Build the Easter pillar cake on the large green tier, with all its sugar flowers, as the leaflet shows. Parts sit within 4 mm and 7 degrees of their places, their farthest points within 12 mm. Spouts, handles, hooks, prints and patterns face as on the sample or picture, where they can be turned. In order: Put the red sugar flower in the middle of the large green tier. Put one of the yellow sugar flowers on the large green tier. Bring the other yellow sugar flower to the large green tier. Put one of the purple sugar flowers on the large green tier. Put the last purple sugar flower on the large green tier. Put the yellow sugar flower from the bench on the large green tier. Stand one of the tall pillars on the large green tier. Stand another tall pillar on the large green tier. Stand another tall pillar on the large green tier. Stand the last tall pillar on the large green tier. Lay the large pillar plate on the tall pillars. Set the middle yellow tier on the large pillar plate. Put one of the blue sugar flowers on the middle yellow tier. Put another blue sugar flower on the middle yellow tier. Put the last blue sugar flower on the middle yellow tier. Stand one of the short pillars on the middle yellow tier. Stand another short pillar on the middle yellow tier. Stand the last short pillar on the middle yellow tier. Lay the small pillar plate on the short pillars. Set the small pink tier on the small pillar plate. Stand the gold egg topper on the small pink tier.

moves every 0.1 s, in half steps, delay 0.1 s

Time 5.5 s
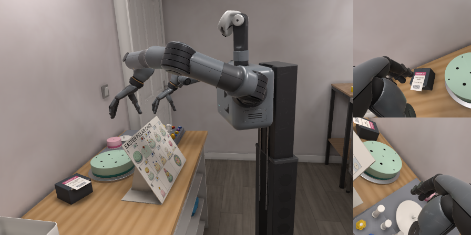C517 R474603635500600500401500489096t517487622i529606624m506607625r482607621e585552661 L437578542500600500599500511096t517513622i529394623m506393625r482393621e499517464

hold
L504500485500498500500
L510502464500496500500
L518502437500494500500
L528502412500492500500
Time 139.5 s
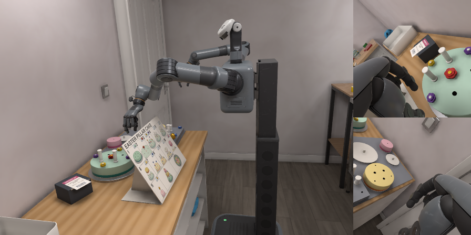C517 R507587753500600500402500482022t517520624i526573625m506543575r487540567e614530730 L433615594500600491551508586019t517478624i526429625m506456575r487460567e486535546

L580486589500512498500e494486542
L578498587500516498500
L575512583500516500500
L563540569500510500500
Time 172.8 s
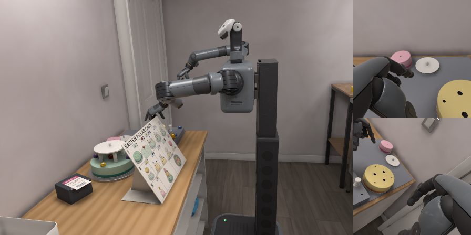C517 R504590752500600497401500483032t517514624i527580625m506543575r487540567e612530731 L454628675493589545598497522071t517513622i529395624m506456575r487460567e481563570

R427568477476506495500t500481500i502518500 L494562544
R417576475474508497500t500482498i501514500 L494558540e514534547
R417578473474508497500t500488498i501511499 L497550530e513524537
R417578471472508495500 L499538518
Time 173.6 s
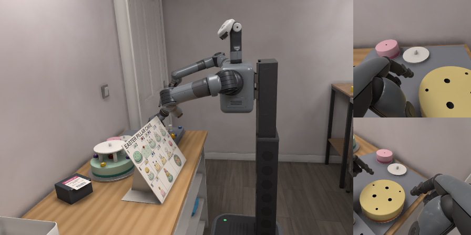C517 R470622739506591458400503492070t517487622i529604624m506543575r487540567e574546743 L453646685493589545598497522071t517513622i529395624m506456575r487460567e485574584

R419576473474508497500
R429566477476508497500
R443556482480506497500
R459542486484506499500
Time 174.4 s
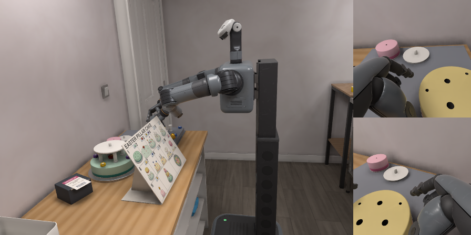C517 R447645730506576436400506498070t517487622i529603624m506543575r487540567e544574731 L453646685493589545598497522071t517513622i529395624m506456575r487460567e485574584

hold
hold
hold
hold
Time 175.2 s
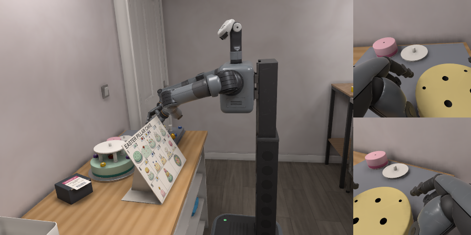C517 R446650728506576436400506498070t517487622i529603624m506543575r487540567e541577729 L452650687493589545598497522071t517513622i529395624m506456575r487460567e486576586

R500522494 L500524508e508506512
R502522492t500502501i500498501 L502522506t500494502i500503501e508506512
R502522494t500508502i499492501 L500520504t500488502i499508501
R500520496t500511502i499489501 L500520504t500486502i499512501
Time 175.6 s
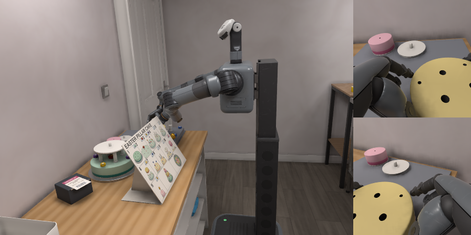C517 R446655727505577436400506498069t517488622i529602625m506543575r487540567e540580726 L452655689493589545598497522067t517511622i529397624m506456575r487460567e488579589

R500512498t500512501 L500512504i499510500
R500504496t501504501i500499501r500500499 Lt501501501i500499500
Rt501505503i500497502m500500498r500500497 L502502502t501498502i500503501m500500498r500500498
Rt502503503m500500497 Lt501494503i499508503m500500497r500500497
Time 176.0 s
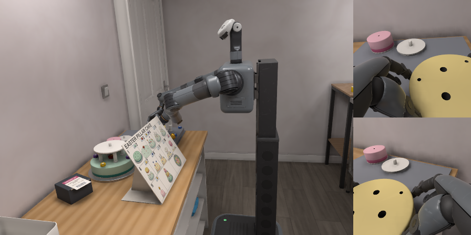C517 R446657727505577436400506499060t516494623i528598625m506543575r487540566e539582725 L451657689493589545598497522057t516503624i528402626m506456575r487460567e489581590

Rt502504502i500493501r500500497 L500500504500502498500
R498502494m500500497r500500497 L502500504500502498500t501491501m500500497r500500497
Rt502506501i500495500m500500497 Lt502491502m500500497r500500497
Rt502507502r500501498 Lm500500497
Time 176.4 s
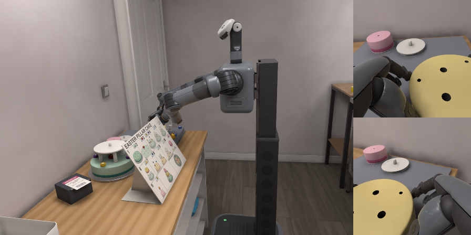C517 R446657727505577436400506499061t516493623i528596626m506544571r487540562e539582725 L451657689493589545598497522055t515502625i528404627m506456571r487460563e489581590

Li500508501m500500497r500500497
Lm500500497
Lm500500497r500499497
R500500492 L500500506
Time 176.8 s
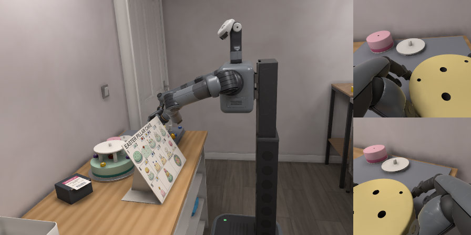C517 R446657727505577436400506499061t516493624i528597625m506543569r487541561e539582725 L451657689493589545598497521055t515502625i528404626m506456567r487460560e489581590

R500500490 Lt503493501i499509501m500500497r500499498
L502500506
Rt503505501
Lt504491502m500499499r500499499
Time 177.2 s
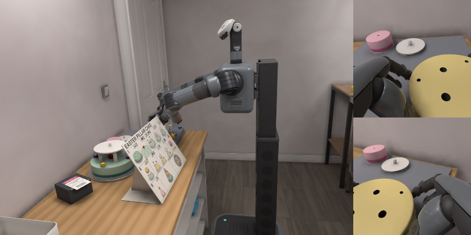C517 R446657727505577436400506499061t515493624i528597625m506543569r487541561e539581725 L451657689494589545598496522055t514502624i528404626m506456564r487459557e489581590

hold
R498498492 L504496506
R498478492 L502478506
R498454492t504506502 L502452506
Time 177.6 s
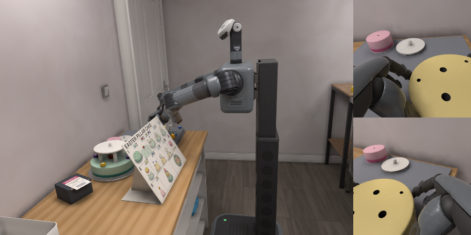C517 R446657727505577436400506499061t515493623i528597625m506543569r487541561e539581725 L451657689494589544598496522056t514502625i528404626m506455564r486458557e489581590

R500428490 L502426504e482460489
R502412490e529444535 L504410504e481450487
R500404488e525440529 L502402502e483448487
R499406486e525444523 L500404500e485446485
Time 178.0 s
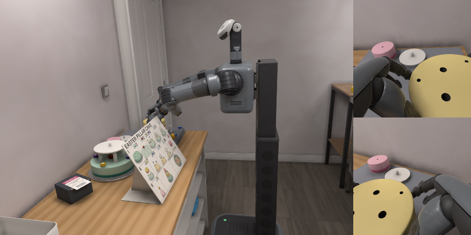C517 R446641727505577436400506499061t515493624i528597625m506543569r487541561e545573732 L451642689493589545598496522055t514502625i528404626m506455564r486458557e486574587

R499408478 L498406492
R497412468t506505501i499494501 L499408482t506492501i499510501r500499500
R496418450498502500500 L495416464502502500500
R497428434500504500500 L490428446502506500500e485456437
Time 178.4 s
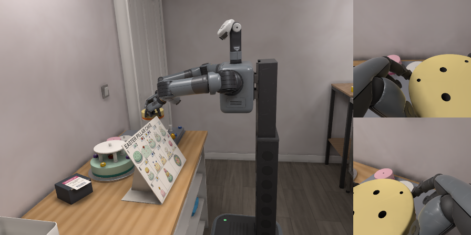C517 R445623723505577436400506499061t515493624i528597625m506543569r487541561e550562737 L450623686493589545598496521055t514502625i528404626m506455564r486457557e483563582

R497446418500508500500e516452509 L485444431500510500500
R498462408498510500500 L481458421500512500500
R496478404498510500500 L481474415502512500500
R496488402498510498500 L482486413502510500500
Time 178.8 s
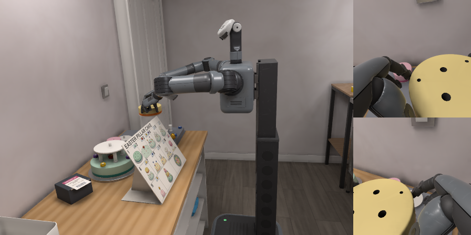C517 R444612708501577436400505505061t516493623i528597625m506543569r487541561e554552739 L447613670496589545599497515056t515503624i528405626m506455564r486457557e480555565

R494492402498510500500 L479490415500510498500e516486413
R492494402498510500500 L478490415500510500500e522482415
R490494402500510500500e465454477 L476492413500510500500e527482417
R486494401500510500500 L474492415500510500500e531480419
